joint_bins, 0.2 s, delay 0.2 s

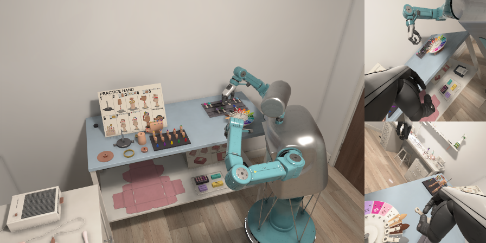R joints -21 73 78 124 108 -92 -10, 382 -409 157, 0 -1 -100, 82 58 -1, 0, tips 18 35 107, 19 53 108, 7 43 69. L joints 115 30 -69 124 97 -72 19, 401 -2 165, 1 0 -100, -20 98 -1, 8, tips 18 -31 106, 18 -63 108, 7 -44 74. Torso joints 130. Base. Camera 578 1288 1221, 5 -81 -58, -100 -5 -2

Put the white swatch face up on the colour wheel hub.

128 136 125 130 129 134 134 0 128 128 128 128 128 128 128 128 128 128 128 128 128 128 128 128 20 128 128 128 128 128 128 128 128 128 128 128 128 128
